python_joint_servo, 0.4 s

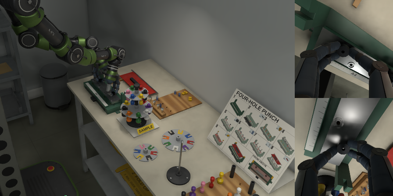R joints -19 27 46 -8 -109 -13, 532 -79 876, 6 4 -100, 84 53 7, 18, tips 0 -20 145, 12 16 146, -12 15 146. L joints -12 10 72 31 -61 119, 531 80 875, -3 7 -100, 45 -89 -8, 15, tips 0 17 145, 12 -15 146, -12 -15 146. Torso joints 812. Base. Camera -206 -1577 2038, 44 68 -58, 85 -53 2
right.servo_j([-0.332, 0.480, 0.804, -0.140, -1.894, -0.232])
right.gripper.move(0.018)
right.move_thumb(0.000, -0.020, 0.145)
right.move_index(0.012, 0.016, 0.146)
right.move_middle(-0.012, 0.015, 0.146)
left.servo_j([-0.217, 0.169, 1.257, 0.540, -1.065, 2.073])
left.gripper.move(0.015)
left.move_thumb(0.000, 0.017, 0.145)
left.move_index(0.012, -0.015, 0.146)
left.move_middle(-0.012, -0.015, 0.146)
torso.move(0.812)
base.move(0.000, 0.000, 0.000)

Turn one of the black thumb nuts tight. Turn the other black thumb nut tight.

right.servo_j([-0.229, 0.434, 0.876, 0.402, -1.809, 0.684])
right.gripper.move(0.000)
right.move_thumb(0.000, 0.007, 0.132)
right.move_index(0.012, -0.003, 0.138)
right.move_middle(-0.012, -0.005, 0.137)
left.servo_j([-0.195, 0.337, 1.025, 0.585, -1.607, 1.155])
left.gripper.move(0.000)
left.move_thumb(0.000, -0.006, 0.133)
left.move_index(0.012, 0.004, 0.138)
left.move_middle(-0.012, 0.004, 0.138)
